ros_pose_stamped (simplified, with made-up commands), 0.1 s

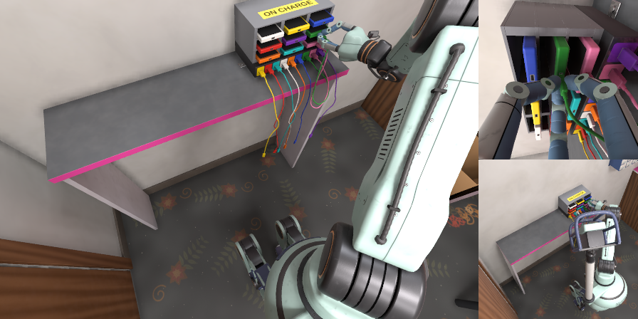R 553 -366 956, 97 18 -18, -25 41 -88, 3, tips 0 -4 145, 8 11 147, -9 6 148. Base. Head -25 62. Camera 38 183 1389, 43 -20 -88, -42 -91 0
pose: {position: {x: 0.5531, y: -0.3659, z: 0.9556}, orientation: {x: -0.462, y: 0.616, z: -0.282, w: 0.573}}
gripper: {position: 0.0032}
thumb: {thumb_x: 0.0000, thumb_y: -0.0037, thumb_z: 0.1451}
index: {index_x: 0.0079, index_y: 0.0112, index_z: 0.1471}
middle: {middle_x: -0.0094, middle_y: 0.0062, middle_z: 0.1478}
base: {forward: 0.0000, left: 0.0000, turn_left: 0.000}
head: {pan: -0.436, tilt: 1.081}

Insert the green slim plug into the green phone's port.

pose: {position: {x: 0.5603, y: -0.3651, z: 0.9554}, orientation: {x: -0.461, y: 0.615, z: -0.282, w: 0.574}}
gripper: {position: 0.0025}
thumb: {thumb_x: 0.0000, thumb_y: 0.0121, thumb_z: 0.1349}
index: {index_x: -0.0049, index_y: -0.0052, index_z: 0.1369}
middle: {middle_x: -0.0079, middle_y: 0.0037, middle_z: 0.1453}
base: {forward: 0.0002, left: 0.0000, turn_left: 0.001}
head: {pan: -0.434, tilt: 1.079}
